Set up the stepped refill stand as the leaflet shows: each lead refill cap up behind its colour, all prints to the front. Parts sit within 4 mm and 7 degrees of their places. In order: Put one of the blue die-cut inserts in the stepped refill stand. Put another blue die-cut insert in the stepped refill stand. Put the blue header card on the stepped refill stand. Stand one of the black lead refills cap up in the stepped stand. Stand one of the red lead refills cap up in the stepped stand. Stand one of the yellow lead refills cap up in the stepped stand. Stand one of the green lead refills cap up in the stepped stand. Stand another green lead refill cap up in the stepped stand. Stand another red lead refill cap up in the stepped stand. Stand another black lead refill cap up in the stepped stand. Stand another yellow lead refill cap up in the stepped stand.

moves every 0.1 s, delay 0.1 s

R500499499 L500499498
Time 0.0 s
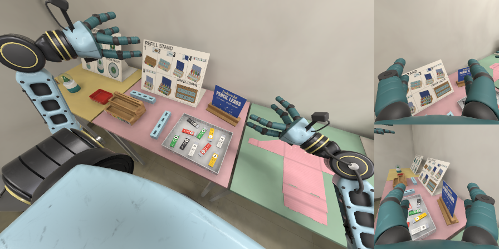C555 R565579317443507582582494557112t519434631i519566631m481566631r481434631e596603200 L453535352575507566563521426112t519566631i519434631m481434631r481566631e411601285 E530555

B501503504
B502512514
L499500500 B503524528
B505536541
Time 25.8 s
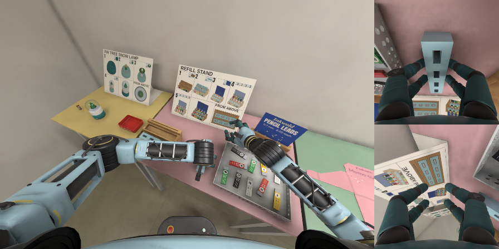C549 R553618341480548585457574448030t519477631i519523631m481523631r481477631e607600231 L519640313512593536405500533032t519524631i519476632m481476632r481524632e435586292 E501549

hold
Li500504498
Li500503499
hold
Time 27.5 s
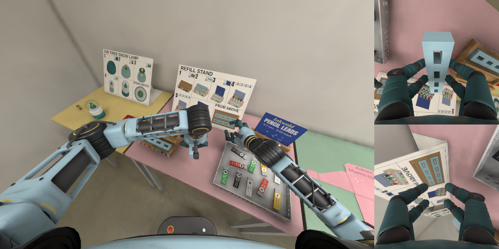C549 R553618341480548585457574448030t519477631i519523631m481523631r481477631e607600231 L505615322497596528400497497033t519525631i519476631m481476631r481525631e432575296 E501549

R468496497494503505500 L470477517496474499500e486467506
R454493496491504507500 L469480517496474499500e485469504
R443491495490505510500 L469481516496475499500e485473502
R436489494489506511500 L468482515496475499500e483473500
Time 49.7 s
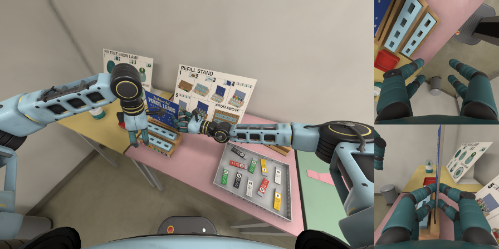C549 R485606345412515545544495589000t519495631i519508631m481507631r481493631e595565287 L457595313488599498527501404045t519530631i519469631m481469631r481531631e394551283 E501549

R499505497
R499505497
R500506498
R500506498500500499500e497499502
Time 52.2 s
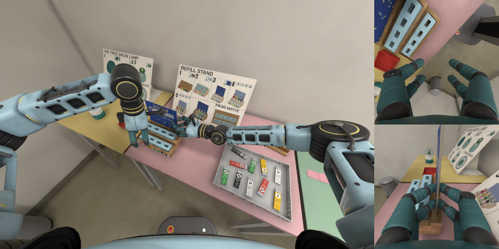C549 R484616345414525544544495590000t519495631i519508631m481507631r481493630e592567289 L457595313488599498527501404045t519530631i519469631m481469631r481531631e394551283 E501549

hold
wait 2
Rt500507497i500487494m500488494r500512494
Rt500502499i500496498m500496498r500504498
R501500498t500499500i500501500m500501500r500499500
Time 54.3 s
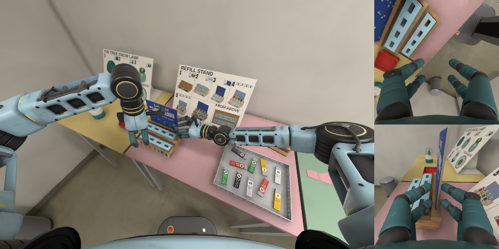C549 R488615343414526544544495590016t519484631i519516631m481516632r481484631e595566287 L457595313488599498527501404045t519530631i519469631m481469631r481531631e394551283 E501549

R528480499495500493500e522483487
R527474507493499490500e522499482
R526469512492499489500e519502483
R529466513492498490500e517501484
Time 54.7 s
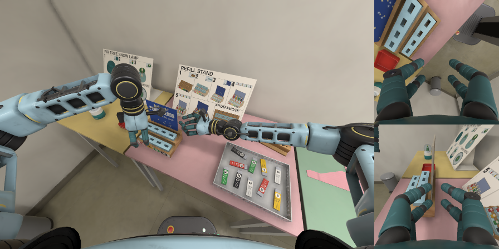C549 R497610344416534542544496590016t519484631i519516631m481516632r481484631e602562283 L457595313488599498527501404045t519530631i519469631m481469631r481531631e394551283 E501549

R535462512493498493500e517497484
R543462513497499497500
R550465514501500502500
R556469515505501506500
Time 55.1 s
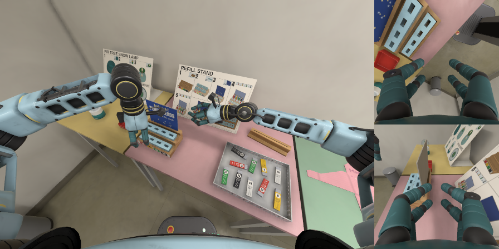C549 R508598349419543539542499591016t519484631i519516631m481516632r481484631e608562277 L457595313488599498527501404045t519530631i519469631m481469631r481531631e394551283 E501549

R558471516506501508500
R558472515507501509500
R556473514507501509500
R549477511507500508500
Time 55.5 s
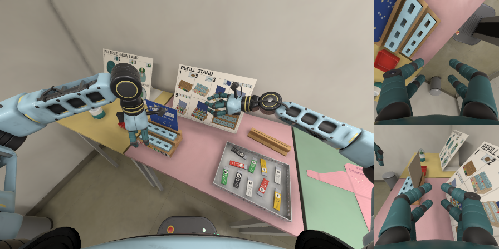C549 R526589354416535542543497590016t519484631i519516631m481516632r481484631e614565268 L457595313488599498527501404045t519530631i519469631m481469631r481531631e394551283 E501549

R538483509506500507500
R525490506
R514495503
hold
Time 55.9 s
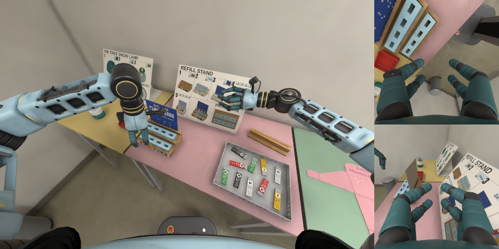C549 R538583357414526543544495590016t519484631i519516631m481516632r481484631e617567263 L456595313488599498527501404045t519530631i519469631m481469631r481531631e394551283 E501549

hold
hold
hold
B499497498
B494489494
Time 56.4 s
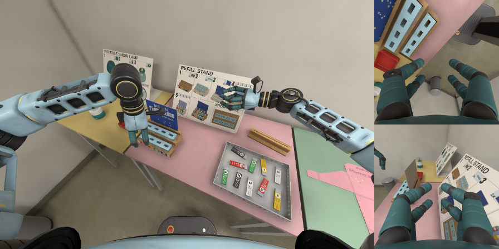C549 R539583357414526544544495590016t519484631i519516631m481516632r481484631e617567263 L457595313488599498527501404045t519530631i519469631m481469631r481531631e394551283 E501549

B488478487
B481467479
B476457473
B472450469
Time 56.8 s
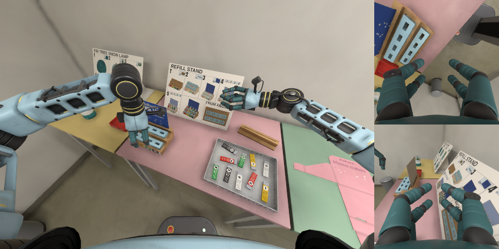C550 R540583357414526544544495590016t519484631i519516631m481516632r481484631e616567264 L457595313489599498527501404045t519530631i519469631m481469631r481531631e393551282 E501549

B469445467
B468444465
B469445466
B471449468
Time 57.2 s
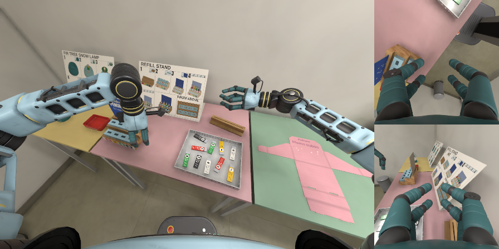C549 R539583357414526544544495590016t519484631i519516631m481516632r481484631e613567265 L456594313488599498527501404045t519530631i519469631m481469631r481531631e390551283 E501549

B475455472
B480464477
B486474484
B492486491
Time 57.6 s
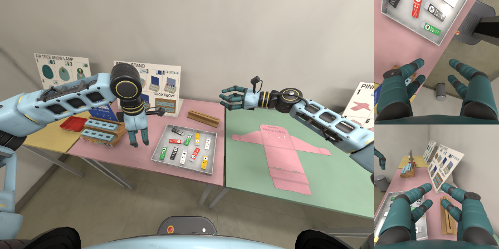C549 R538583358414525544544495590016t519484631i519516631m481516632r481484631e613567265 L456594314488599498527501404045t519530631i519469631m481469631r481531631e390551284 E501549

hold
hold
hold
hold
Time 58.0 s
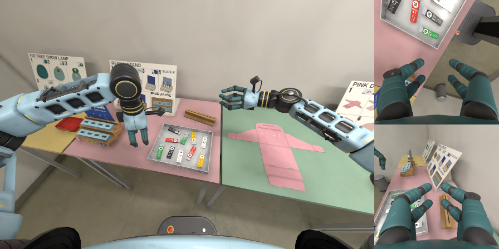C549 R539583358414526544544495590016t519484631i519516631m481516632r481484631e617567263 L456595314489599498527501404045t519530631i519469631m481469631r481531631e394551282 E501549

hold
hold
hold
hold
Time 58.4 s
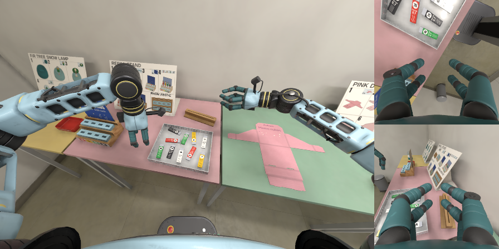C549 R539583357414526544544495590016t519484631i519516631m481516632r481484631e617567263 L456594313488599498527501404045t519530631i519469631m481469631r481531631e394551283 E501549

L500505501501497500500t500496501i500505500m500505500r500495500
L503511504502494500500
L508521508503488500500t500495500i500505500m500505500r500495500
L511530511504483499500t500495500i500505500m500505500r500494500
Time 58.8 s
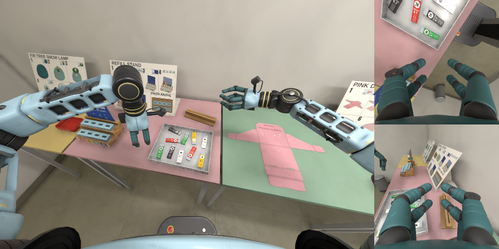C549 R539583357414526544544495590016t519484631i519516631m481516632r481484631e617567263 L457596314488599498531502405038t519527631i519473631m481473631r481528631e394552283 E501549

L513536513506479499500t500495500i500505500m500505500
L515538514506477498500t500496499i500505499m500505499r500494499
L517538513506475498500t500498500i500502500m500502500r500498500
L518536511505474497500
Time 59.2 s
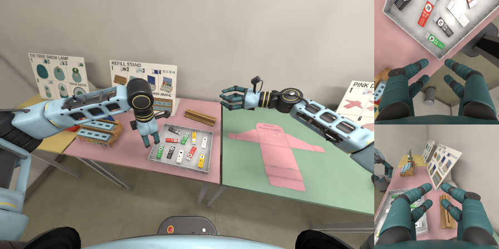C549 R539583357414526544544495590016t519484631i519516631m481516632r481484631e617567263 L461608319489599501551506414028t519522631i519478631m481478631r481522631e397556286 E501549

L519534510505474496500
L520532510505474496500
L521530509504474496500
L521528509503474496500e517513508
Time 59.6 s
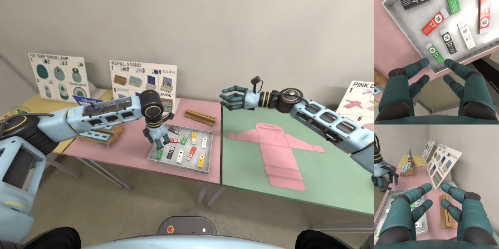C549 R539583357414526544544495590016t519484631i519516631m481516632r481484631e617567263 L468619323492600502574508433028t519522631i519478631m481478631r481522631e402562288 E501549

L522526509501474496500
L522524508501474495500
L521521508500475495500
L520518507500477495500
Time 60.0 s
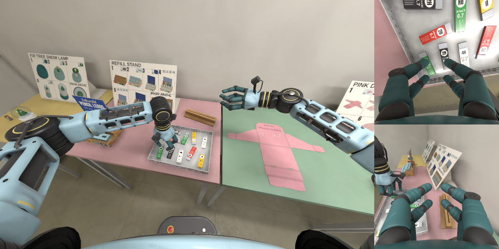C549 R539583357414526544544495590016t519484631i519516631m481516632r481484631e617567262 L475627326495600502590505456028t519522631i519478631m481478631r481522631e408566291 E501549

L515513505499481496500
L511509503500486497500
L506505501500491498500
hold
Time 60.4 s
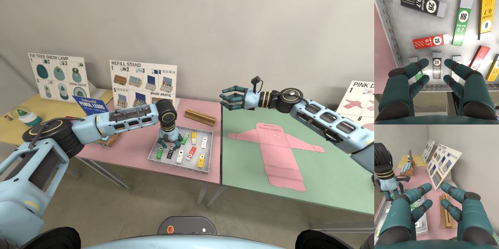C549 R539583357414526544544495590016t519484631i519516631m481516632r481484631e617567262 L480631327499600500597501475028t519522631i519478631m481478631r481522631e412570292 E501549

hold
L500500499500500499500
hold
hold
hold
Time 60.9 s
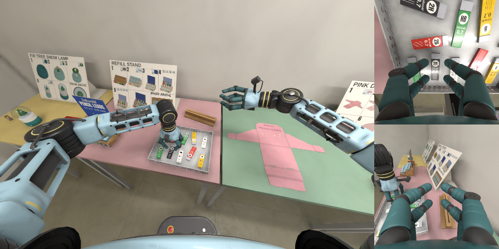C549 R539583357414526544544495590016t519484631i519516631m481516632r481484631e617567262 L481632328500600500597500478028t519522631i519478631m481478631r481522631e413570292 E501549

L498504500500501500500
L496508500500502500500
L496515500500503499500
L496519500
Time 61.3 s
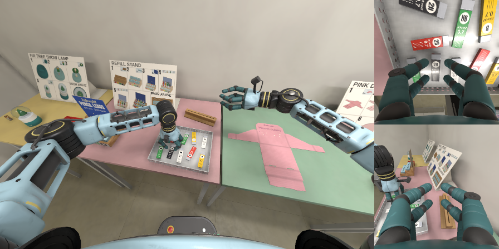C549 R539583357414526544544495590016t519484631i519516631m481516632r481484631e617567263 L480633328500600500597500476028t519522631i519478631m481478631r481522631e413571292 E501549

L497520500
L498518499
L499513499
hold
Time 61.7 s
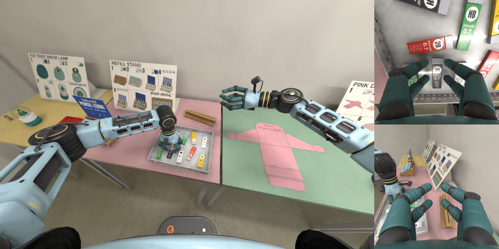C549 R539583357414526544544495590016t519484631i519516631m481516632r481484631e617567262 L479640328501600500597499475028t519522631i519478631m481478631r481522631e413573291 E501549

hold
L499501499
Lt500495500i500505500m500505500r500494500
hold
Lt500495500r500494500
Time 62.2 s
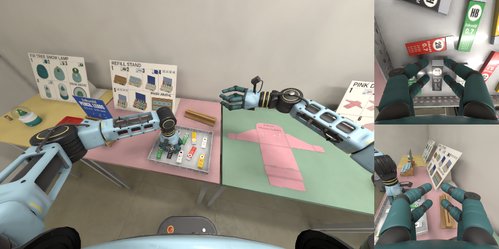C549 R539583357414526544544495590016t519484631i519516631m481516632r481484631e617567263 L479641328501600500597499475026t519521631i519478631m481478631r481521631e413574291 E501549

Lt500496500i500505500m500505500r500495500
Lt500499499i500502499m500501499r500498499
Lt500496498i500507498m500506498r500493497
Lt500495498i500509497m500508497r500491497
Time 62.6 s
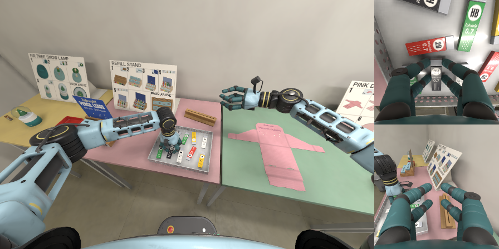C549 R539583357414526544544495590016t519484631i519516631m481516632r481484631e617567263 L479641328501600500597499475019t519517631i519481631m481482631r481517632e413574291 E501549

hold
hold
L500497499
L499492499
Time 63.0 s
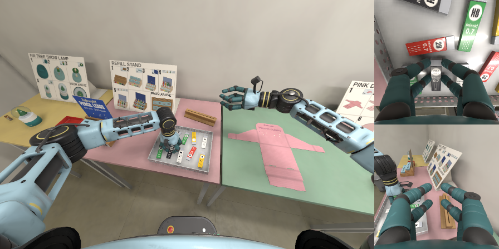C549 R539583357414526544544495590016t519484631i519516631m481516632r481484631e617567263 L479641328501600500597499475018t519516631i519482631m481482631r481516631e413574291 E501549

L497485500503500498500e493491500
L494479502506499497500
L490475504511497494500
L486474506515496492500
